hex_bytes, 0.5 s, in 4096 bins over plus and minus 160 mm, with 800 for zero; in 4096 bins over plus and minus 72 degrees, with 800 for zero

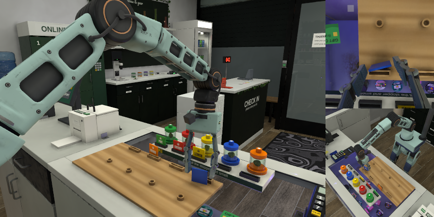R 114 360 632, -7 99 -15, -90 0 44, 65. Base. Camera 420, 0 25 97, 100 1 0

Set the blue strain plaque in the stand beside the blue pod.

7FD804828800800800AC2800800800
